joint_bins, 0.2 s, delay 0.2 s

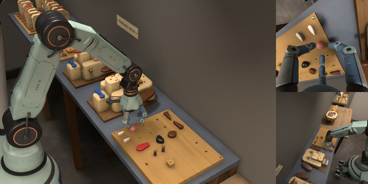R joints -3 12 117 -6 43 -33, 404 3 40, 1 -7 -100, 76 64 -3, 41, tips 0 -28 146, 25 14 147, -25 15 146. Torso joints 275. Base. Camera -16 -933 957, 35 73 -59, 91 -42 2

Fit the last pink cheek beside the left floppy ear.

128 131 130 127 124 128 58 128 130 128 126 127 128 130 127 128 128 128 128 128
